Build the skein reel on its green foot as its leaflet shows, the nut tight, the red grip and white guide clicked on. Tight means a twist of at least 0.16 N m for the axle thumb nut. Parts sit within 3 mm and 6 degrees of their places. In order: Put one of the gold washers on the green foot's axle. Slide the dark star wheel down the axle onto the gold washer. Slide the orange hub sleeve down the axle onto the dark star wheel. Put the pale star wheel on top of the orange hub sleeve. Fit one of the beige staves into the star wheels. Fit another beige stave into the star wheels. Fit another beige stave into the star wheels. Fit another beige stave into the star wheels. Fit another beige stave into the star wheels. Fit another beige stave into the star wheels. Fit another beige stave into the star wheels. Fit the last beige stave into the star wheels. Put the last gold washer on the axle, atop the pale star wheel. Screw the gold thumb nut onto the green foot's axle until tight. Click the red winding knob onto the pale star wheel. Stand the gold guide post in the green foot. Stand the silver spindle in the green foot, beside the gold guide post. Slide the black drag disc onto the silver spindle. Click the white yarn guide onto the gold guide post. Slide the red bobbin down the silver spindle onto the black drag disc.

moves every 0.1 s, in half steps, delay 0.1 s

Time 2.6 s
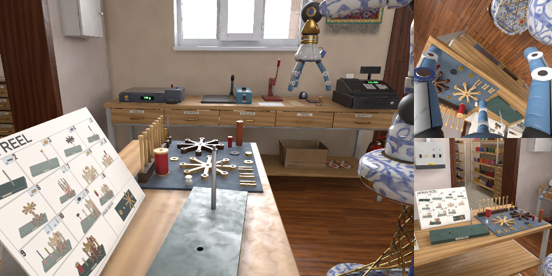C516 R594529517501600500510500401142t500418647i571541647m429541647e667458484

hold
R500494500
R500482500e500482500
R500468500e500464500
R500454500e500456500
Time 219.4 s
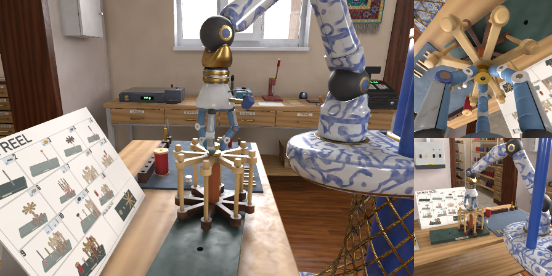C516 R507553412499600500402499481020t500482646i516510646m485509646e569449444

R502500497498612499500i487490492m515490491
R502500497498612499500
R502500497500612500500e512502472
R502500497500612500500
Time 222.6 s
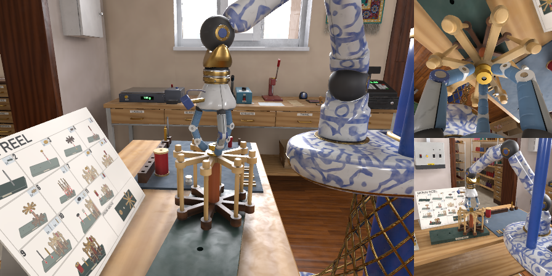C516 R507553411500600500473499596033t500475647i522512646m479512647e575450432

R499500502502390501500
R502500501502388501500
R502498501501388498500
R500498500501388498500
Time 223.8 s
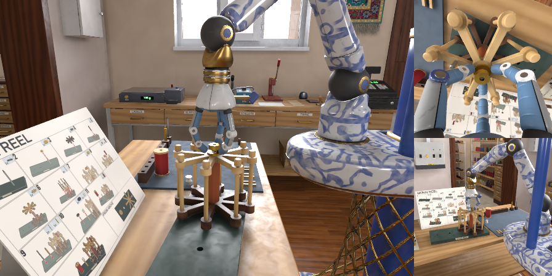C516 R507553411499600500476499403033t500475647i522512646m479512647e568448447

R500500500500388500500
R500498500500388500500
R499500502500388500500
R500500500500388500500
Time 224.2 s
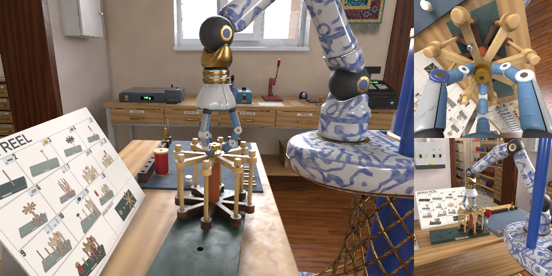C516 R507553411500600500549499413033t500475647i522512646m479512647e565449450

R502498501500388500500
R502498501499388502500
R500500500499388502500
R500500500502390501500
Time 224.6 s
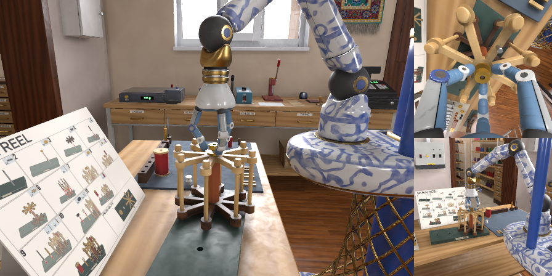C516 R507552411501600500598499478033t500475647i522512646m479512647e562450455

R500502500502390501500
R500500500500418500500e480512532
R499500502498462499500
R499498502
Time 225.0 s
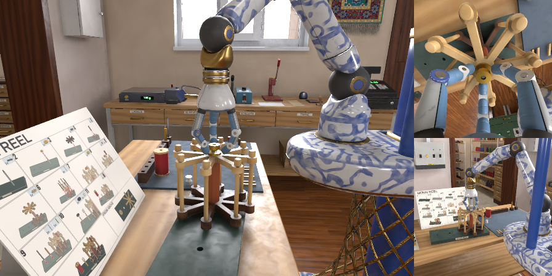C516 R507553411500600501580499560033t500475647i522512646m479512647e559452460

R501500498500500500500
hold
Rt500501500m501499500
Rt500506500i496498501m505497500
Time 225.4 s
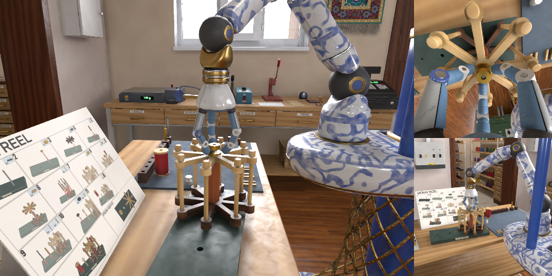C516 R507553411501600500578499563033t500475647i522512646m479512647e558452461

hold
Rt500506500i496498500m505497500e495502508
Rt500506500i495497500m505497500
Rt500501499i499499499m505497499
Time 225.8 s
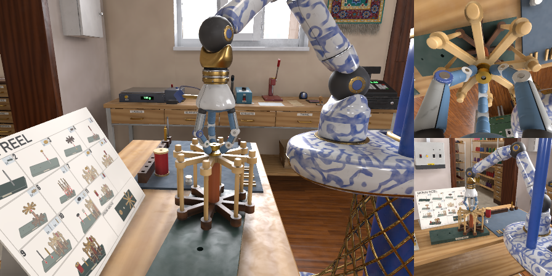C516 R507553411500600500578499563024t500480647i519511647m483510647e558452462

Rt500506497i493496497m507496497
Rt500515493i483490490m516491490
Rt500522488i473485482m525486482
R499498502500530500500t500523487i472484481m527485480
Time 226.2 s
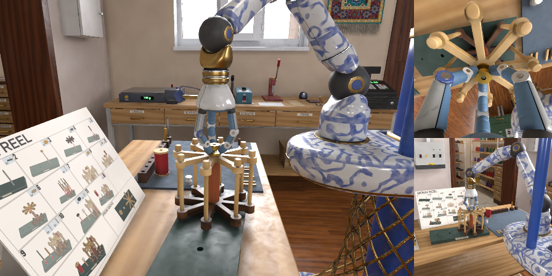C516 R507553411501600500578499563020t500482647i517510647m486508647e557452462

R501498503500574500500
R502498501500604500500m526486481
R502498501500614500500
R502498501500614500500
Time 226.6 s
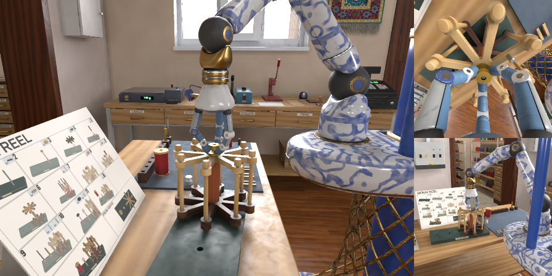C516 R507553411501600500599499511019t500483646i517510647m486507646e559451459

R503498502498614499500
R503498502498614499500
R503498502500614500500
R504498500500614500500
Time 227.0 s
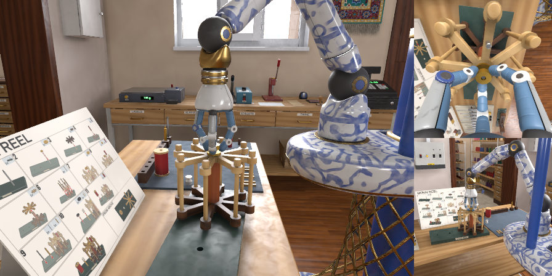C516 R506553411501600499574499433019t500483646i517510646m486507646e562450455

R504498500500614500500i473483481m527487482
R506498499500614500500
R506498499500614500500
R506498499500614500500
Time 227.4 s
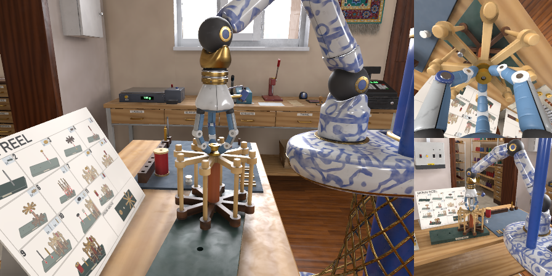C516 R506553412500600500509500400019t500483646i517510646m486507646e565449451

R507498497500614500500
R505498496500614500500
R505498496500616500500t500522488m528487481
R505498496499614502500
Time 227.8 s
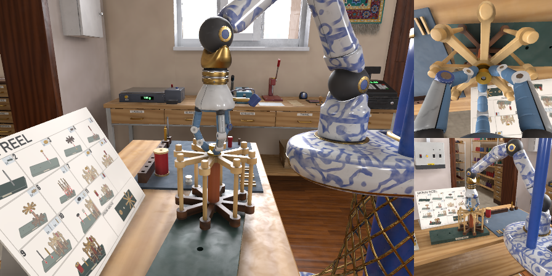C516 R507553412500600500424500435019t500483646i517510646m486507646e567449447

R503498495499614502500
R503498495498614499500
R501498494498614499500
R501498494500614500500e515504472
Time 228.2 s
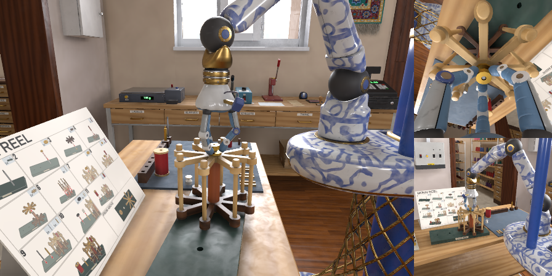C516 R507553412500600500401500514019t500483646i517510647m486508646e569449443

R501498494500614500500
R500498496500612500500
R500498496499614502500
R500498496499614502500
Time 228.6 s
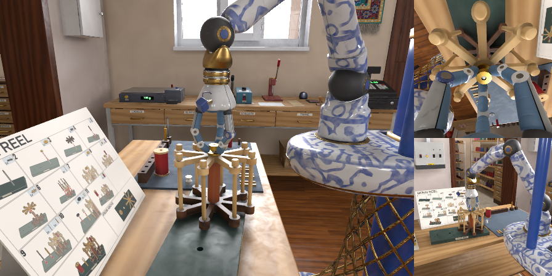C516 R507553412500600501444499583019t500483646i517510647m486508647e572449438

R499498497498614499500
R499498497498594499500
R498498499500564500500
R498498499500544500500
